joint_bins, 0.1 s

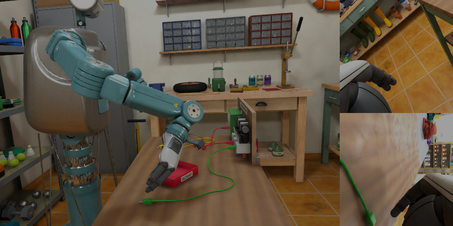R joints 63 60 -79 73 50 -110 92, 353 -558 52, -65 2 -76, -3 -100 0, 12, tips 15 28 124, 15 66 125, 7 44 74. L joints -9 36 1 144 24 -89 28, 341 285 87, -11 0 -99, -99 0 11, 96, tips 15 12 123, 21 -106 124, 4 -106 125. Torso joints 275. Base. Camera 394 -1218 371, 3 98 -20, 100 -4 -6

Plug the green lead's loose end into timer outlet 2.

125 125 128 123 127 133 128 32 128 128 128 128 128 128 128 128 128 128 128 128 128 128 128 128 255 128 128 128 128 128 128 128 128 128 128 128 128 128
